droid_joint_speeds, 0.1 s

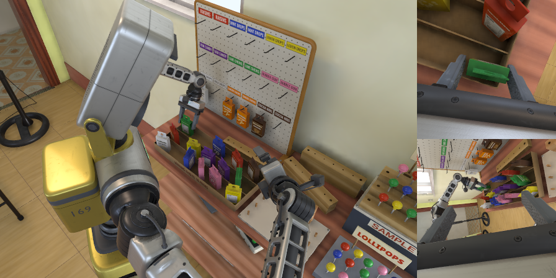R joints 74 73 -67 122 -56 45 -152, 405 -126 355, 23 85 -47, 26 -52 -81, 110. L joints 83 65 -117 69 114 -79 -152, 360 447 64, -36 -22 -91, -52 86 0, 66. Torso joints 480. Base. Camera 62 -569 1002, 26 66 -70, 92 -38 -1

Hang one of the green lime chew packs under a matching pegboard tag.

[0.00, 0.00, 0.00, 0.00, 0.00, 0.00, 0.00, 0.00, 0.00, 0.00, 0.00, 0.00, 0.00, 0.00, 0.00, 0.53, 0.000, 0.000, 0.000, 0.00]
